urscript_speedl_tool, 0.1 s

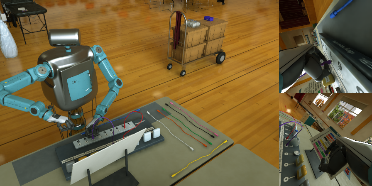R -411 951 1094, 36 93 -10, 89 -38 -25, 9, tips 17 30 107, 18 64 108, 6 43 74. L -324 1182 1287, 28 54 -79, 94 1 33, 1, tips 17 -36 106, 19 -57 108, 6 -45 63. Base. Camera 1244, 0 53 85, 100 0 0

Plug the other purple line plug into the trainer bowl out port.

speedl(in_tool([0.000, 0.000, 0.000, 0.00, 0.00, 0.00]), a=5) # right
rq_move(231) # right
set_thumb([0.000, 0.000, 0.000]) # right
set_index([0.000, 0.000, 0.000]) # right
set_middle([0.000, 0.000, 0.000]) # right
speedl(in_tool([0.011, 0.007, 0.006, 0.00, 0.00, 0.00]), a=5) # left
rq_move(255) # left
set_thumb([0.000, 0.000, 0.000]) # left
set_index([0.000, 0.000, 0.000]) # left
set_middle([0.000, 0.000, 0.000]) # left
set_base([0.000, 0.000, 0.00])
